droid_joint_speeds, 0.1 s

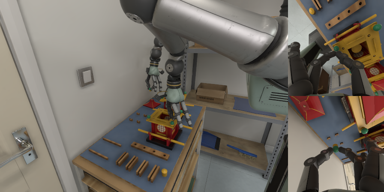R joints 104 32 -113 74 -64 25 -22, 656 -185 209, 5 29 -96, -93 37 6, 12, tips 0 -16 145, 23 77 145, 0 14 146, -23 78 145. L joints 118 24 -117 129 -63 11 -24, 390 92 196, 0 0 -100, 82 -58 0, 0, tips 0 8 145, 23 -93 136, 0 -6 146, -23 -93 137. Torso joints 791. Base. Camera 188 670 556, 48 -79 -39, -86 -51 -5

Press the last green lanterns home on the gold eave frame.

[0.08, -0.12, 0.01, 0.47, 0.10, 0.01, -0.05, 1.00, 0.000, 0.000, 0.000, 0.000, 0.000, 0.000, 0.000, 0.000, 0.000, 0.000, 0.000, 0.000, -0.01, 0.00, -0.01, 0.00, 0.00, -0.01, -0.01, 1.00, 0.000, 0.000, 0.000, 0.000, 0.000, 0.000, 0.000, 0.000, 0.000, 0.000, -0.009, -0.010, 0.003, 0.000, 0.000, 0.00]
